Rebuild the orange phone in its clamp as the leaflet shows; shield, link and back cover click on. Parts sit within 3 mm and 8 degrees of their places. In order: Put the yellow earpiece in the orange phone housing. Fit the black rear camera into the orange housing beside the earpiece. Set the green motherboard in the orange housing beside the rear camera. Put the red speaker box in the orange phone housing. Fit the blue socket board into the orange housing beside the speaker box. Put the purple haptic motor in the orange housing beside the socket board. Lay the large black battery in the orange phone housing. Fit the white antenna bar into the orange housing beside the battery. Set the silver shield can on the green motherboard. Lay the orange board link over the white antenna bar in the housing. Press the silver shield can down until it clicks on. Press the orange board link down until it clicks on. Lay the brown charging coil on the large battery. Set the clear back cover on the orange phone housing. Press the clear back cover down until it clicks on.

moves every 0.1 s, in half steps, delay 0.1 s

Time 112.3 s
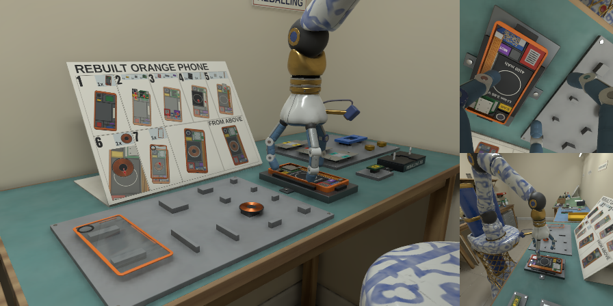C515 R535554422500600500423500436091t500441647i545526647m456525647e570444366

R467500466t500509500i490494500m510494500
R468500464t500509500i490494500m511494500
R468500464t500509500i489494500m511494500
R468498464t500512500i489494500m511494500
R467498466t500512500i495497500m505497500
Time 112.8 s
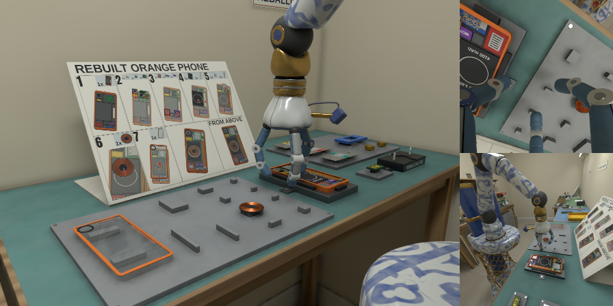C515 R526554412500600500423500436058t500455647i529517647m471516647e567442362

R468500464t500512500i495497500m505497500
R468500464t500512500i496498500
R467500466t500504499i492496498m508496498
R467500466t500515494i478488489m521488489
R468500464t500503500i501500500m499500500
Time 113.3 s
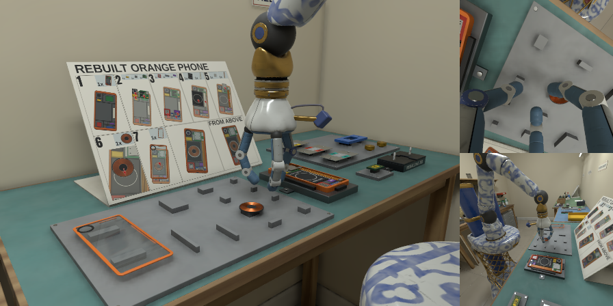C515 R517554402500600500423500436034t500471646i520512646m481511646e564441358

R471500466t500509497i492495496m507496496
R475502471t500496503i511506505m489506505
R480508479
R487512487
R494512494
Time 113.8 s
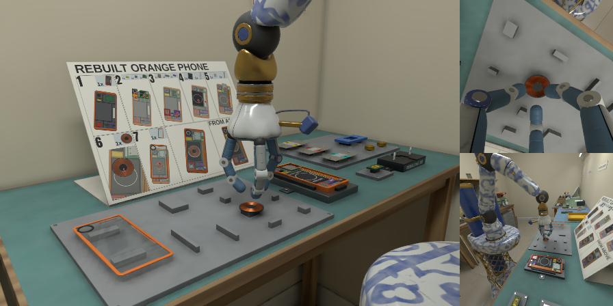C515 R510555394500600500423500436031t500475646i520511646m480511646e561441356

R498508499
R500504500m499501500
hold
R502500501
hold
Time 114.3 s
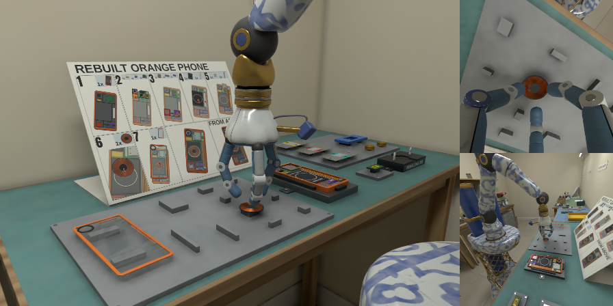C515 R510556394500600500423500436035t500474647i522513647m478513647e560442357

hold
hold
R500504500
R500510500
R500514500
R500514500e488504500
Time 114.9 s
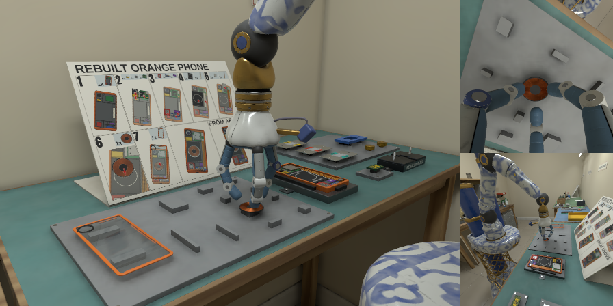C515 R510558394500600500423500436035t500474647i522513647m478513647e559442357

R500510500
R499508497
R501506498500502500500
R500504500
hold
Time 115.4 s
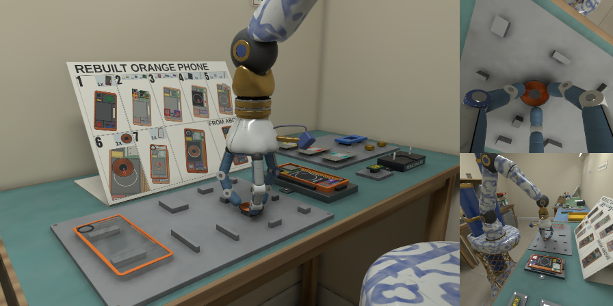C515 R510561394500600500422500437035t500474647i522513647m478513646e558443358

hold
Rt500503500i498499500m502499500
Rt500505500i496497500m504498500
Rt500505500
Rt500502499i496498498m503498498
Rt500503498i494497497m505497497
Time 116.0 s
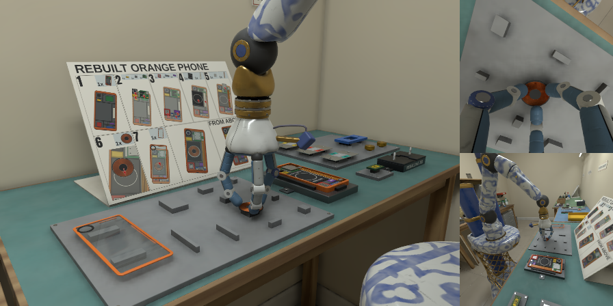C515 R510560394500600500422500437029t500478647i519511647m480512647e558443358

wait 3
R500498500
R500496500
R502490501
R502484501
R507474509
